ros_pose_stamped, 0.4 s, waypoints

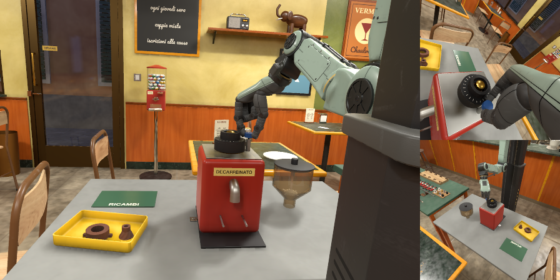R 483 194 277, 0 0 -100, 59 81 0, 9, tips 20 37 148, 21 75 150, 9 54 76, -13 52 68. Camera -325 216 418, 97 11 -21, 12 -99 5
pose: {position: {x: 0.4828, y: 0.1944, z: 0.2773}, orientation: {x: 0.308, y: 0.952, z: 0.000, w: 0.001}}
gripper: {position: 0.0089}
thumb: {thumb_x: 0.0196, thumb_y: 0.0366, thumb_z: 0.1483}
index: {index_x: 0.0210, index_y: 0.0749, index_z: 0.1495}
middle: {middle_x: 0.0086, middle_y: 0.0543, middle_z: 0.0760}
ring: {ring_x: -0.0134, ring_y: 0.0521, ring_z: 0.0676}

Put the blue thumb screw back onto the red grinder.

pose: {position: {x: 0.4820, y: 0.1936, z: 0.2733}, orientation: {x: 0.419, y: 0.908, z: 0.000, w: 0.000}}
gripper: {position: 0.0000}
thumb: {thumb_x: 0.0204, thumb_y: 0.0486, thumb_z: 0.1453}
index: {index_x: 0.0227, index_y: 0.0636, index_z: 0.1463}
middle: {middle_x: 0.0086, middle_y: 0.0535, middle_z: 0.0766}
ring: {ring_x: -0.0134, ring_y: 0.0522, ring_z: 0.0676}
